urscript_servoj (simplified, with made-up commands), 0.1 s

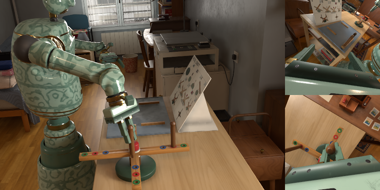R joints 26 108 -42 89 113 -63 -120, 362 -690 993, 21 -25 -95, -78 -62 -1, 16. L joints -42 65 30 122 138 -53 126, 355 307 947, 41 -78 -47, -85 -51 11, 110. Torso joints 324. Base. Camera 320 -1533 1486, 10 92 -38, 99 -13 -6
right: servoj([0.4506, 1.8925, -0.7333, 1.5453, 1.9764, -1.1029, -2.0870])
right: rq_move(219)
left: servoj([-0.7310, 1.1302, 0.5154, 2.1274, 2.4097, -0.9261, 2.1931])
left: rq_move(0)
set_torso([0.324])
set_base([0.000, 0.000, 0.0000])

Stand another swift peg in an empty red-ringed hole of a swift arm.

right: servoj([0.4270, 1.8228, -0.7465, 1.4567, 1.9370, -1.0738, -2.0872])
right: rq_move(255)
